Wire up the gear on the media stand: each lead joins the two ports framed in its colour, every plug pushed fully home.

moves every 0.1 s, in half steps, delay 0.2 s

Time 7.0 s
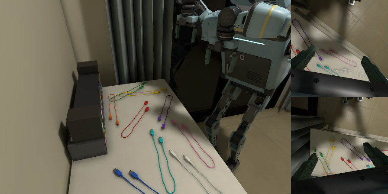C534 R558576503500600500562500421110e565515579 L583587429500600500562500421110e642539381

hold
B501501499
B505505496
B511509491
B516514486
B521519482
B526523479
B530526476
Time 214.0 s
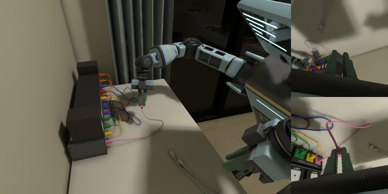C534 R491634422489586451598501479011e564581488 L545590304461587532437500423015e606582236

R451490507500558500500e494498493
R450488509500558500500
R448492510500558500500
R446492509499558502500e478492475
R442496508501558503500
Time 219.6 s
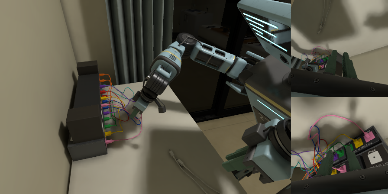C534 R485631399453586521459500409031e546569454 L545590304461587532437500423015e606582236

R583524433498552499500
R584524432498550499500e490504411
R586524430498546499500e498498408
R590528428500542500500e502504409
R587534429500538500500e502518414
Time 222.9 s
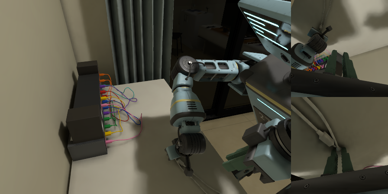C534 R527663369483587547407501464011e540582413 L545590304461587532437500423015e606582236

R497490501
R493472501500496500500
R479444508500484500500
R465426515500470500500
R449428522500458500500
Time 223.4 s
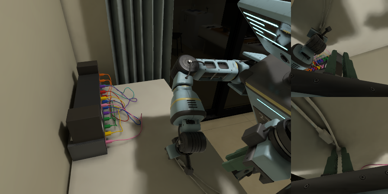C534 R526661369481587546407500463011e540580413 L545590304461587532437500423015e606582236

R441444527502454501500e508456551
R436458527502452501500
R436464527500450500500
R437468525500450500500
R439472526500450500500
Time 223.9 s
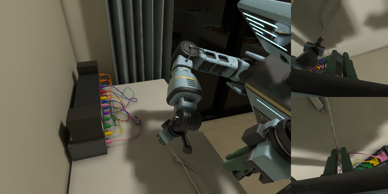C534 R513645375466587537427500432011e541569426 L545590304461587532437500423015e606582236

R440472524502448501500
R440472524502448501500e512494559
R440474524500448500500e514494558
R437472525500450500500
R435474524500450500500
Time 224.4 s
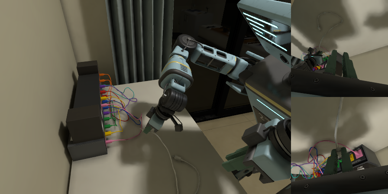C534 R496637382453587517467500406011e543567443 L545590304461587532437500423015e606582236

R431478525500452500500
R421490521501454498500
R419500515502458501500
R437510505502472501500
R461514499500486500500e492514488
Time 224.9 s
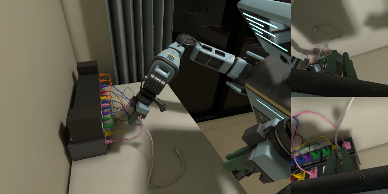C534 R478631388451587494511500401011e546571455 L545590304461587532437500423015e606582236

R485510496
R496504498
hold
hold
R486500496
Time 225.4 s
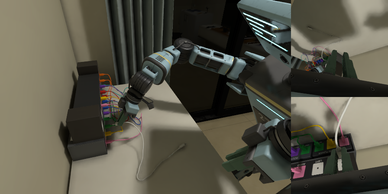C534 R468633388452587488525500403011e544575453 L545590304461587532437500423015e606582236

R472500494
R465498491
R463498491
R466500492
R474500495
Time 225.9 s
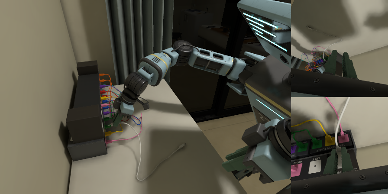C534 R462633387452587488525500403011e542576449 L545590304461587532437500423015e606582236

R480500496
R486500496
R490500498
hold
hold
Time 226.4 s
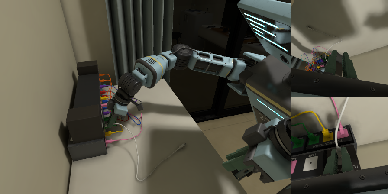C534 R457633386452587488524500403011e540579443 L545590304461587532437500423015e606582236

R488500497
R481500494
R476500494
R476502494
R473502493
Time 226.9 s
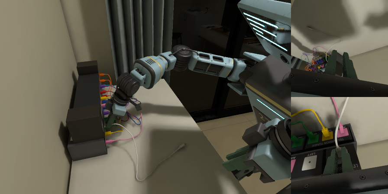C534 R455633385453587488524500403011e540579442 L545589304461587532437500423015e606582236

R476502494
R476502494
hold
hold
R488502497e502494505
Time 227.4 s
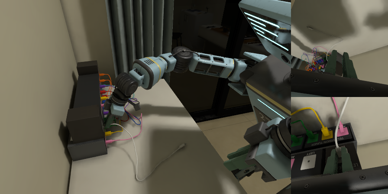C534 R454633385454588489524500403011e539580439 L546589304461586532437500423015e606582236

R498502499498500506513e506484516
R500502500e503490512
Re501500507
hold
hold
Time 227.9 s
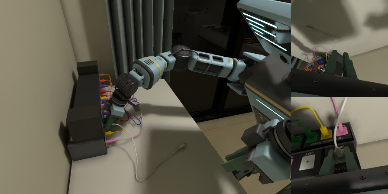C534 R454633385452587488524500403024e540578440 L544590304461587532437500423015e606582236

R501498498
hold
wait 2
R516484503500494500507
R535470504500484500500
R552466501500464500500
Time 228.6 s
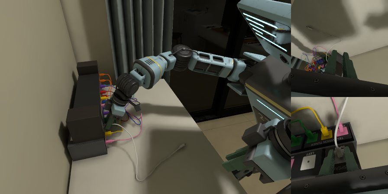C534 R454633385452587488524500403024e540579441 L545590304461587532437500423015e606582236

R563478495500446500500
R563488490500438500500
R560498487501434498500e513510545
R556504485501434498500
R555506484500434500500
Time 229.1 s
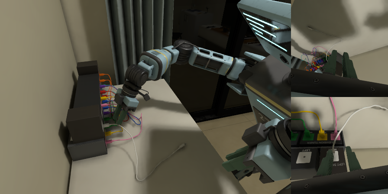C534 R468626384459586471557500418031e544577456 L545590304461587532437500423015e606582236

R554510486500434500500
R550510489501434498500
R549512488501436498500e497522501
R549512488500436500500e495516496
R548512490500434500500e492516488
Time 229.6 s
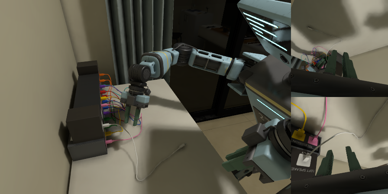C534 R483628381483587453594501466031e545583462 L545590304461587532437500423015e606582236

R547512492501434498500e492516483
R545512491501434498500e489518476
R546512494500434500500e486516472
R545510496500434500500e488510471
R545510496500434500500e489508469
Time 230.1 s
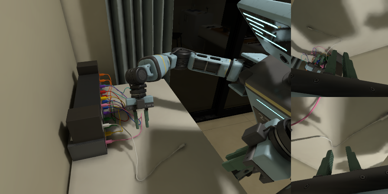C534 R495631378513587452597500525031e543587459 L545590304461587532437500423015e606582236

R544510495500436500500e487508464
R545514497501436498500e489510465
R545510497500436500500e489506465
R544512499500434500500e490504463
R544510499500434500500e493502466
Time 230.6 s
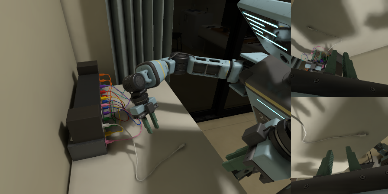C534 R507634377538587467565500576031e540590450 L545590304461587532437500423015e606582236

R545512497500436500500e493502466
R545514497501436498500e495504467
R544514499501436498500e495504467
R546516498500436500500e494502469
R547516496500436500500e498484473
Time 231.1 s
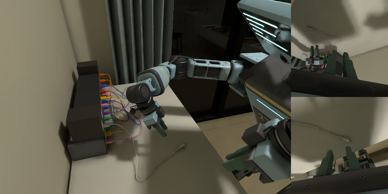C534 R519637377550587495510501600031e538591441 L545590304461587532437500423015e606582236

R552522496500436500500e499472471
R553524494500438500500e500472470
R544532495500454500500
R527530494500474500500
R512520498500490500500
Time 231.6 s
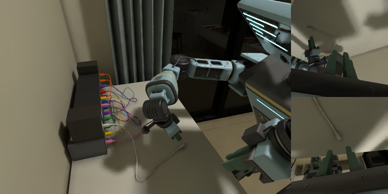C534 R534643376543587526448500585031e538587433 L545589304461587532437500423015e606582236

hold
R500500500
R500500500500500500500
R501502503500500500494
R507508509500498500500
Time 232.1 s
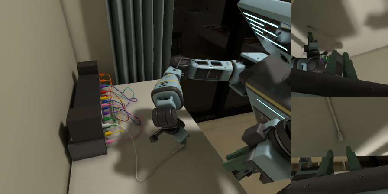C534 R537647375541587529442500581031e538588432 L545590304461587532437500423015e606582236

R514518519
R514532517500498500500
R510544513500498500500
R506548507e498520499
R503548503
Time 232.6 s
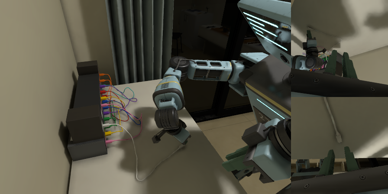C534 R539653379540587530440500580025e538592435 L545590304461587532437500423015e606582236

R501542503
R500532500500500500500
R500522500
R500514500
hold
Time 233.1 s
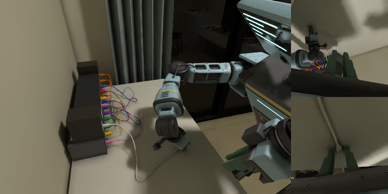C534 R540663379540586530440500580025e537596435 L545590304461587532437500423015e606582236

hold
hold
R500506500500500500475
hold
hold
hold
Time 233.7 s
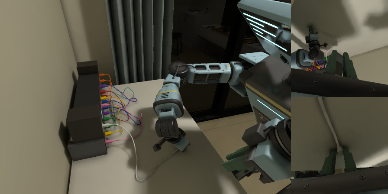C534 R540663379541586530440501580013e537597435 L545590304461587532437500423015e606582236

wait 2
R496490505
R493472506502506501500
R487450505500526500500e503470523
R479440508500546500500e505468535
R470446513500556500500e507476544
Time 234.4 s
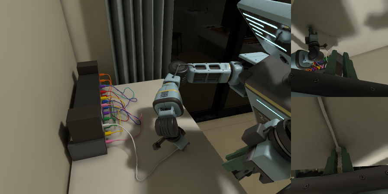C534 R539661380541586530441500581011e537596435 L545590304461587532437500423015e606582236

R465460515500558500500e509482545
R463470515500558500500
R461474514500558500500
R461480514500558500500
R461482514500558500500
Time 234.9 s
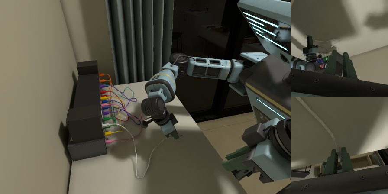C534 R530648383550586504492500600011e540590449 L545590304461587532437500423015e606582236

R463486515500558500500e514494543
R461488514499558502500e515488541
R460486513499558502500e516488539
R461486514500558500500
R461488514500558500500
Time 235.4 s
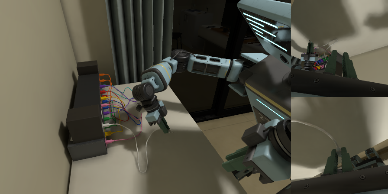C534 R521644386546586480540500592011e543588458 L545590304461587532437500423015e606582236

R462488512499558502500
R460488513499558502500
R461488514500558500500e518488534
R461488516500558500500e522484531
R459488515500558500500e519488528
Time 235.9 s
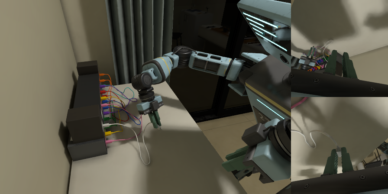C534 R510640390529587459582500558011e548588468 L545590304461587532437500423015e606582236

R458488517500558500500e518490525
R457486519500558500500e518484523
R459488519500558500500
R459488519499560502500
R458486521499560502500
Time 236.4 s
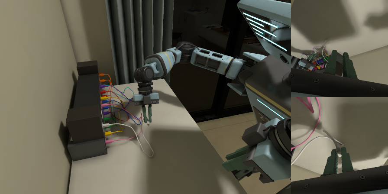C534 R499637394504586450600500507011e552584475 L545589304461587532437500423015e606582236

R457486523500558500500
R456486522500558500500e505472498
R455486524500560500500e502474494
R454486526500560500500e499476491
R451488527500558500500e496476485
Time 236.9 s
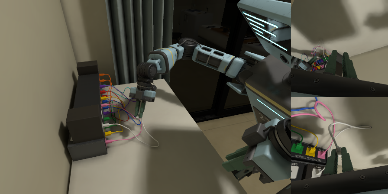C534 R488633400477586455589500454011e555579478 L545590304461587532437500423015e606582236

R447490527500558500500
R444492528502558501500
R439498526502558501500e477502466
R437506521500556500500e471508457
R448516510500540500500e474506458
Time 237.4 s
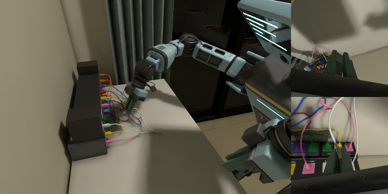C534 R474630407457586474552500415011e554574473 L545590304461587532437500423015e606582236

R462518501499520502500e481504468
R483512499499508502500
R496504500
hold
hold
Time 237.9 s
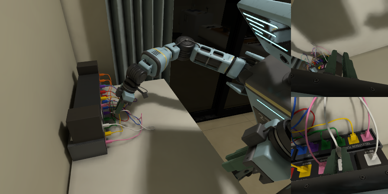C534 R462634410451586488524500403011e548575465 L545590304461587532437500423015e606582236

R486500496
R473498493501500498500
R464498489
R462498488
R467500490
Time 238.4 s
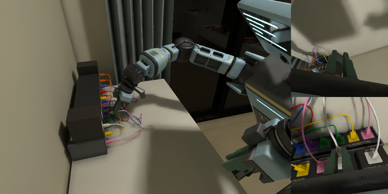C534 R458633409452587488524500403011e547576462 L545590304461587532437500423015e606582236

R475498493
R480500496
R486498498
R490502498
hold
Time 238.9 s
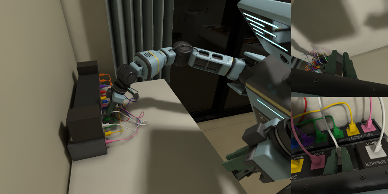C534 R451633407452587488524500403011e543579454 L545590304461587532437500423015e606582236

hold
hold
R491502496
R485502496
R481502494
R479502493
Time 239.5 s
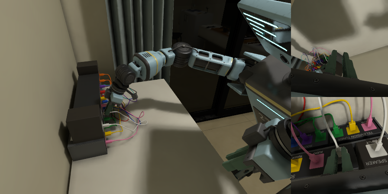C534 R450633407452587488524500403011e542579452 L545589304461587532437500423015e606582236

R479502493
R476502494
hold
R476502494
hold
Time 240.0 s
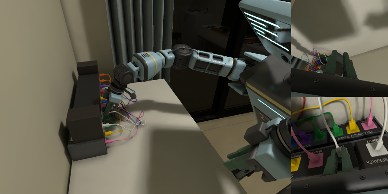C534 R449633406454588489524500403011e541581449 L546589304461586532437500423015e606582236

hold
R488502497
R498502499499500506513
R501502498
Re503492503
hold
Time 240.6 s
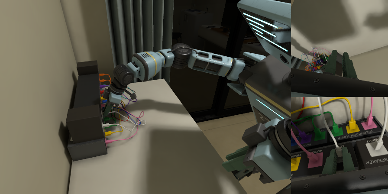C534 R448633406452587489524501403024e541580451 L544590304461587532437500423015e606582236

hold
hold
hold
hold
R517480507500498500500
R534460517499498502500
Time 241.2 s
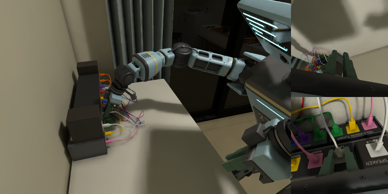C534 R449633406451587489524501403024e542579451 L545590304461587532437500423015e606582236

R552440542498496504500
R563434566498494506500
R563438586497490507500e566480609
R560448593497488507500e570504606
R557452601497488507500e572524601
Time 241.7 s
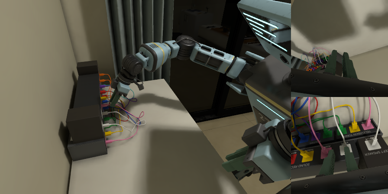C534 R459622414449585486527501404024e550573466 L545590304461587532437500423015e606582236

R555456604497488507500e575538593
R555458606497490507500e577544583
R552468601495492507500e569544567
R539488578e556540548
R525506548499496502500e536528528
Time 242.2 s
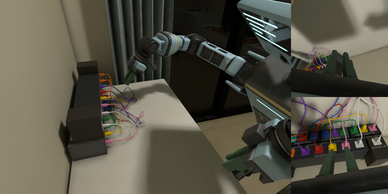C534 R474609441444580478537500407024e569579492 L545590304461587532437500423015e606582236

R511508520e515508511
R502504505
hold
hold
hold
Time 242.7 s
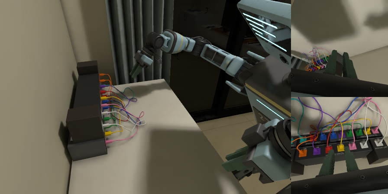C534 R480608452443578475540500408024e578585499 L545590304461587532437500423015e606582236

hold
hold
hold
hold
hold
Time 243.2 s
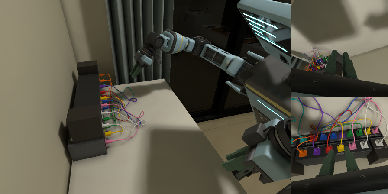C534 R480608453443579475540500408024e578585499 L545590304461587532437500423015e606582236

hold
hold
hold
hold
hold
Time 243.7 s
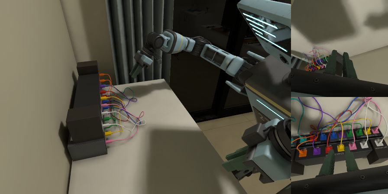C534 R480608453443579475540500408024e578585499 L545590304461587532437500423015e606582236

done
